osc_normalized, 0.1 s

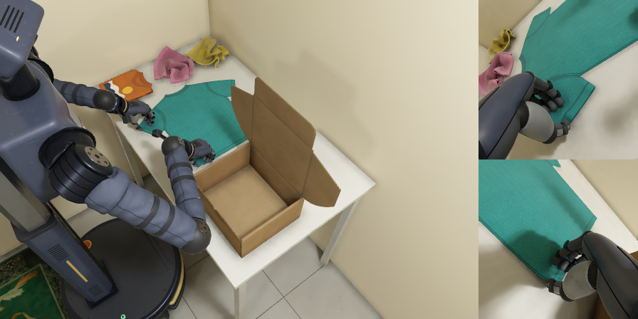R 433 -49 795, 1 0 -100, 96 26 1, 22, tips 15 29 125, 21 66 125, 4 65 125, -12 66 122, -28 68 109. L 351 214 796, 0 0 -100, -100 -9 0, 25, tips 14 -26 124, 21 -67 125, 4 -66 125, -12 -66 122, -28 -68 110. Base. Camera 79 -804 1933, 34 48 -81, 81 -58 0

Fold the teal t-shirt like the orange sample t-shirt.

[0.007, 0.003, 0.000, 0.000, 0.000, 0.000, 0.70, 0.000, 0.010, 0.000, 0.000, -0.009, 0.000, 0.000, -0.011, 0.000, 0.000, -0.012, 0.000, 0.000, -0.012, 0.000, 0.006, 0.000, 0.000, 0.000, 0.000, 0.000, 0.63, 0.002, -0.007, 0.000, 0.000, 0.009, 0.000, 0.000, 0.009, 0.000, 0.000, 0.012, 0.000, 0.000, 0.015, 0.000, 0.000, 0.000, 0.000]
